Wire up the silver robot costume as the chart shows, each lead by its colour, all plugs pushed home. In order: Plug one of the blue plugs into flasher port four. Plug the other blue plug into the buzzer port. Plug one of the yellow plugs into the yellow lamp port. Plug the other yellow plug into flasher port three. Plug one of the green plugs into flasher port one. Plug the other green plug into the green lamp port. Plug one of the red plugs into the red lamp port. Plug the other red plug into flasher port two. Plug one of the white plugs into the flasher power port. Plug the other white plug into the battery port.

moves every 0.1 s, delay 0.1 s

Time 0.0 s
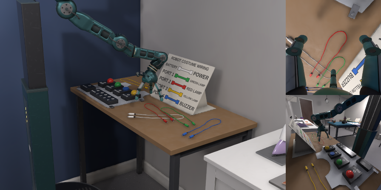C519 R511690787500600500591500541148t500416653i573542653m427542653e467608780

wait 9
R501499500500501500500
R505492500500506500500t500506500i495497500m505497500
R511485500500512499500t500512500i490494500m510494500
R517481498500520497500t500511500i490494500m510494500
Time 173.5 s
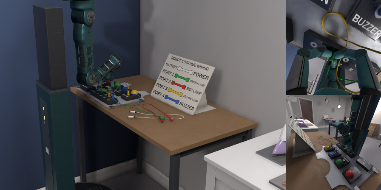C519 R436700831479597493552505415014t500484636i512507635m486508636e421656766

Rt500499500
hold
hold
R500494499t500497500i503502500m496502500
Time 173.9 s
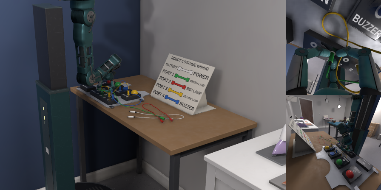C519 R436700831479597493552505415020t500482636i515509636m484509636e421656766

R499486499t500492500i508504500m491505500
R500474500t500489500i510506500m487507499
R501465500501499499500m488507499
R510465497503495492500i504502500m491505500
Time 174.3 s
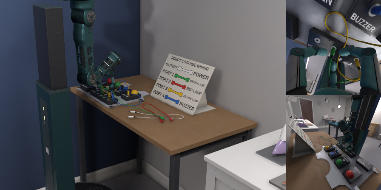C519 R436692831479598493552505415039t500473636i523513636m475514636e421656767

R519472494504490484500
R525480491505486479500m501500501
R528486491506484476500m504497501
R531490490506483475500m505497500
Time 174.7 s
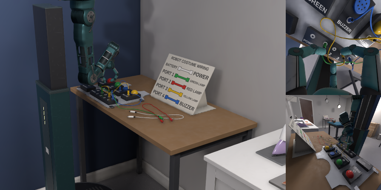C519 R445681828503600499565497424046t500470636i525515636m470518636e422656769

R532493489505482476500m504498500
R533496487503481476500
R535497485502481476500
R536498483500479477500
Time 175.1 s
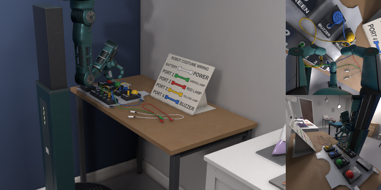C519 R460678824536592511578476443043t500470636i525515636m474515636e419656764

R535500482499478478500
R534502481497478479500
R532503480495477480500
R529505479493476482500
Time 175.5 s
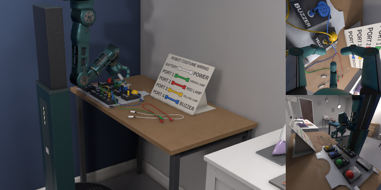C519 R477678815559576527581447473043t500470636i525515636m474515636e411655759

R527507478492475483500
R526510477491475485500
R525511476489475487500
R524512474488474489500
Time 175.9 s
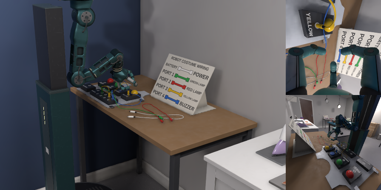C519 R486681807562568539572431504043t500470636i525515636m474515636e408655760

R522512473487474490500
R521513471486474492500
R521512469486474494500
R521511467486473496500
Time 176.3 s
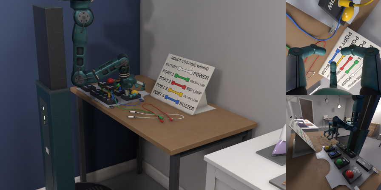C519 R495686796554568550554427542043t500470636i525515636m474515636e411655764

R520510466486473498500
R519508466486473499500
R518506466487472499500
R518503466488472499500
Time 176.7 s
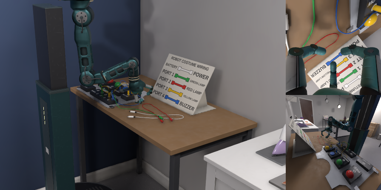C519 R503690781535577554528437572043t500470636i525515636m474515636e423656766

R517501466489472499500
R518500466489471499500
R518499466489471500500
R518499467489471500500
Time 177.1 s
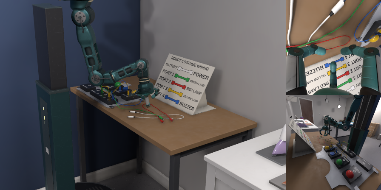C519 R510691767513585552493449586043t500470636i525515636m474515636e437654763

R518499467490472500500
R518501466490471501500
R517502465490472501500
R516504467491473501500
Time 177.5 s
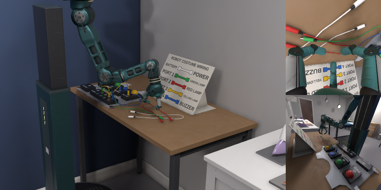C519 R517691752492591540458460582043t500470636i525515636m474515636e451650759

R515506469491475501500
R512506475493479501500
R509506481494485501500
R506505488496490500500
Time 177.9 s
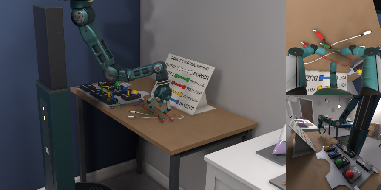C519 R522694740479594526433467567043t500470636i525515636m474515636e460645755

R503503493498494500500
R501501496499497500500
hold
hold
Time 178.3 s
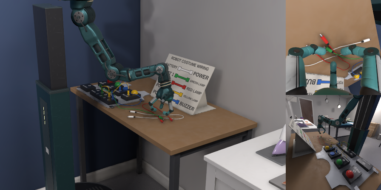C519 R524695737476595521428469562043t500470636i525515636m474515636e462644754

hold
R501505501501499501500
R502511502502499503500
R503517503504500505500
R503520503504500505500
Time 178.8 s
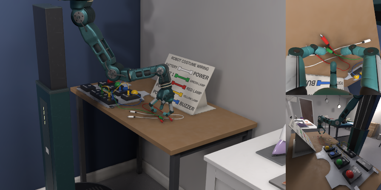C519 R524697737475594522428466561043t500470636i525515636m474515636e463643754

R502518502503500504500
R499515502
R495509502
R490504502
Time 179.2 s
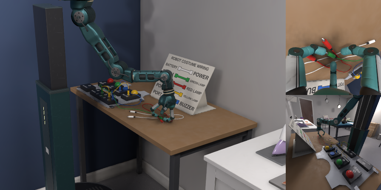C519 R525704738469591526431459560043t500470636i525515636m474515636e467641752

R486502502
R485502502t500500501
R486502502
R486502502
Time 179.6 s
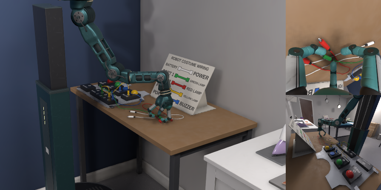C519 R520705739470592526430461560042t500471636i525515636m474515636e461645754

R487500502
R490497502
R496493501
R501490500
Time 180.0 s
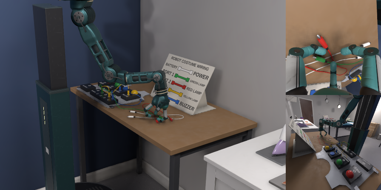C519 R516705739470592526430460560043t500470637i525515636m474515636e458646755

R503492500
R502494500
hold
hold
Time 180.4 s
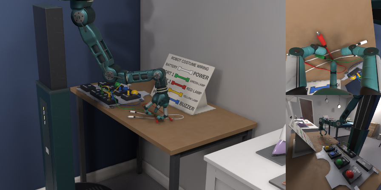C519 R516701739469592526431460560043t500470637i525515636m474515636e459646754

hold
hold
hold
hold
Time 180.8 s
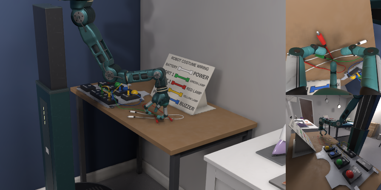C519 R516701739469592526431460560043t500470637i525515636m474515636e459646754

R501487502t500505499i496498500m504498500
R502474503497502498500
R504466507489505493500t500505500i496498500m504498500
R504467512482508488500i496498500m504498500
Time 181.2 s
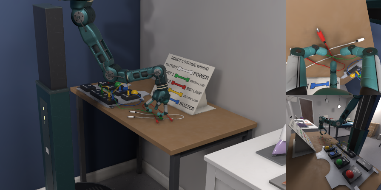C519 R517694740472593523431464563035t500475636i522513636m477513636e458647756

R505475514479511484500t500502500i496498500m504498500
R505486513478512483500t500503500m504498500
R505494512480511483500t500500499i498499499m501499499
R505498510482510484500t500504497i493496496m507496496
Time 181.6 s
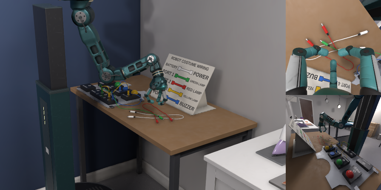C519 R519686744493600500436496577028t500477636i519511636m481511636e450650763

R504501508485508486500t500499500i499499500m501500500
R504503507489506489500t500504499i495497498m505497498
R503505506493503493500t500500502i503502502m498501502
R502505504496502496500m498501502
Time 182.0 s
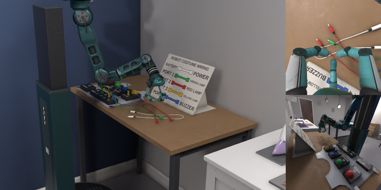C519 R522685747513597478449526582021t500479635i515509635m485509635e443653768

R501504502498501498500i503502502m497502502
hold
hold
hold
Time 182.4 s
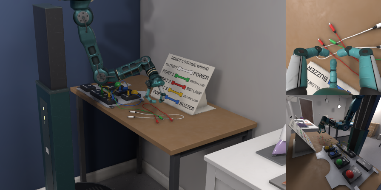C519 R523687748516595474451531582024t500479637i518510636m483510636e441653769

R502509497
R504519493500499500500
R506531489500498500500
R507538487500497500500
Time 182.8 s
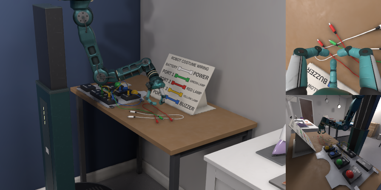C519 R524692746516595474450531581024t500479637i518510636m482510636e441653768

R507537487
R506530490500498499500
R504520494
R502512497
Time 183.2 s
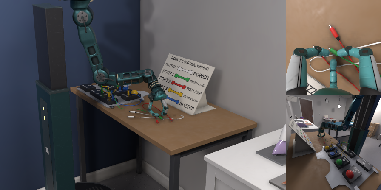C519 R526705742517595474448531580024t500479637i518510636m482510636e442653767

hold
hold
hold
hold
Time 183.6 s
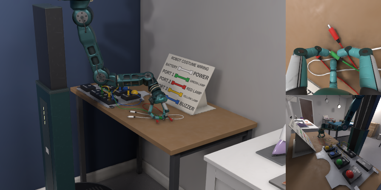C519 R527708741517595474448531579024t500479637i517510636m483510636e442653767

hold
R500502500
R499503500
Ri501501501
hold
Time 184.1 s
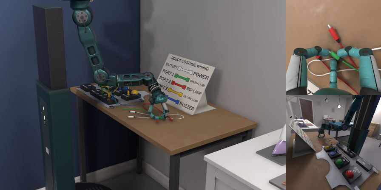C519 R527708741517595474448531579024t500479637i517510636m483510636e442653767

hold
Rt500506500i497498501m504498501
Rt500505500
Rt500505500i496498501
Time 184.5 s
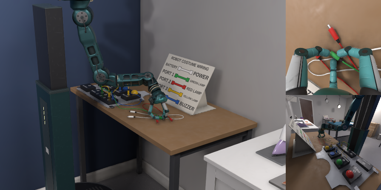C519 R527708741517595474448531579020t500482637i516509636m484509636e442653767

Rt500504500i496498500m504497500
Rt500499500i501500500m505497500
Rt500499500i499500500m501500500
Rt500502499i497498499m503498498
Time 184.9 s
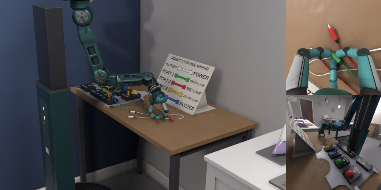C519 R527708741518595474448531579014t500484636i514508636m488507637e442653767

Rt500504498i494497498m504498497
hold
hold
Rt500503499
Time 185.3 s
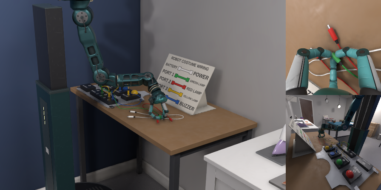C519 R527708741517595474448531579012t500486636i513507636m488507636e442653767

R500501500
R499497502
R498491503
R498487503i495497497m505497497
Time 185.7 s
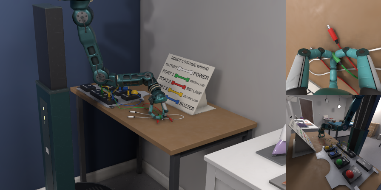C519 R526707741517595474448531579010t500488635i513507637m488507636e441653767

R498485503
R498488503
R499492502
R500496501
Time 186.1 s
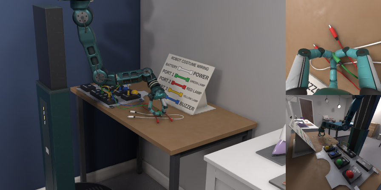C519 R526702742517595474448531579010t500488635i513507637m489507636e440653767

hold
hold
hold
hold
R498490502505504498500t500502499
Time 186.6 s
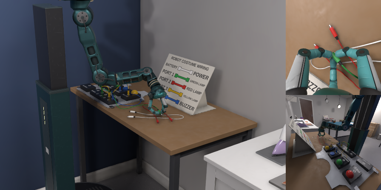C519 R526701743517595474448531579010t500488635i513507637m489507636e441653767

R495479506510509496500i494497496m505497496
R490471511515514493500
R485468515518518490500
R481471519520521488500
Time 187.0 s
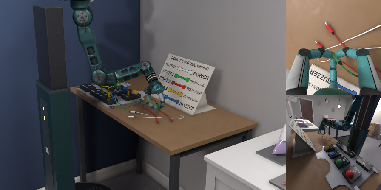C519 R523692746522597487463521590010t500488635i513507636m489507636e439654767

R479476522520521488500
R477483526520521489500
R475488530521521489500
R473493533522520490500
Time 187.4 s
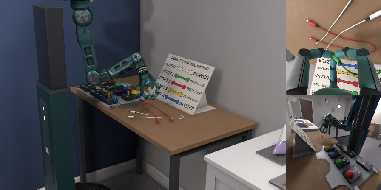C519 R513682758540591507497493600010t500488635i513507636m489507636e429655767

R471496534523520491500m505497497
R469497535524520492500
R468497536524520493500
R469497536524520495500
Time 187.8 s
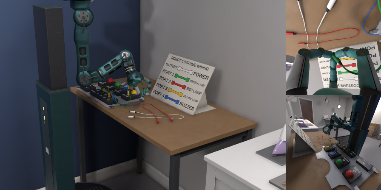C519 R502680771554582520520464591010t500488635i513507636m489507636e418656766

R470496537524520496500
R473494538525520497500
R476493540525519499500
R479492542526519501500
